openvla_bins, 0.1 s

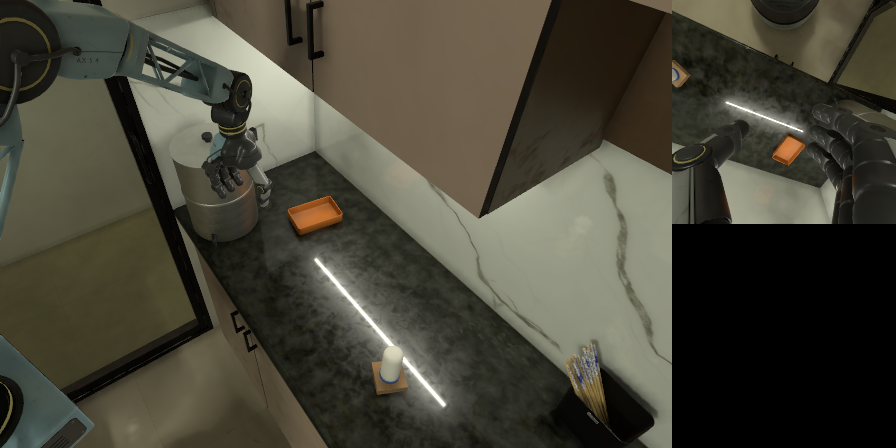R -227 -80 1114, -1 70 71, -83 -41 39, 82, tips 0 -60 176, 30 46 178, 0 46 178, -30 46 178. Camera 1141, 1 -70 -72

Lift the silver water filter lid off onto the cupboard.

121 119 137 128 128 128 111 128 129 128 128 131 128 128 131 128 128 131 128
